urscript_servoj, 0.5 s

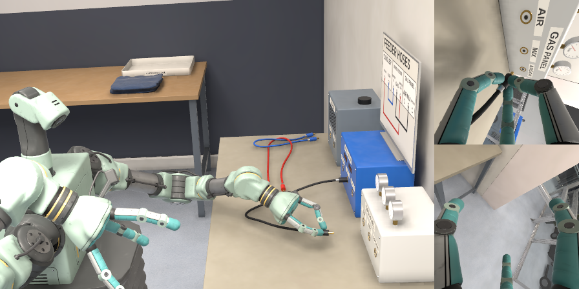R joints 40 104 19 140 -103 97 -88, 325 -351 350, 78 7 -62, 27 -93 23, 142, tips 0 -82 147, 71 41 147, -71 41 147. L joints 48 41 -41 99 -149 56 35, 683 196 70, 80 -41 -44, 58 34 74, 10, tips 0 11 144, 14 -5 145, -13 -4 145. Torso joints 296. Base. Camera 517 -1215 880, -6 93 -36, 100 4 -6
servoj([0.6958, 1.8071, 0.3240, 2.4357, -1.8028, 1.6952, -1.5337]) # right
rq_move(0) # right
set_thumb([0.000, -0.082, 0.147]) # right
set_index([0.071, 0.041, 0.147]) # right
set_middle([-0.071, 0.041, 0.147]) # right
servoj([0.8351, 0.7150, -0.7184, 1.7305, -2.5990, 0.9709, 0.6193]) # left
rq_move(237) # left
set_thumb([0.000, 0.011, 0.144]) # left
set_index([0.014, -0.005, 0.145]) # left
set_middle([-0.013, -0.004, 0.145]) # left
set_torso([0.296])
set_base([0.000, 0.000, 0.0000])

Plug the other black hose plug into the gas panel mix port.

servoj([0.6984, 1.8061, 0.3239, 2.4361, -1.8024, 1.6970, -1.5344]) # right
servoj([0.9378, 0.5384, -0.7365, 1.5041, -2.7594, 1.0380, 0.7002]) # left
rq_move(255) # left
set_thumb([0.000, 0.010, 0.144]) # left
set_index([0.000, -0.003, 0.138]) # left
set_middle([-0.001, -0.002, 0.139]) # left
